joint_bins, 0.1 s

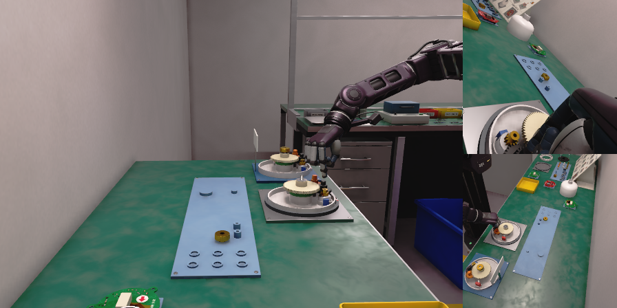R joints 40 93 -62 118 120 -32 -43, 374 -269 74, 1 22 -97, 69 71 17, 0, tips 17 37 68, 14 40 104, 5 37 63, -8 34 56, -19 32 50. Torso joints 594. Base. Camera 445 591 332, 16 -96 -24, -99 -16 -1

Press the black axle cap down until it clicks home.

127 127 127 128 128 129 127 0 128 128 128 128 128 128 128 128 128 128 128 128 128 128 128 128 128 128 128
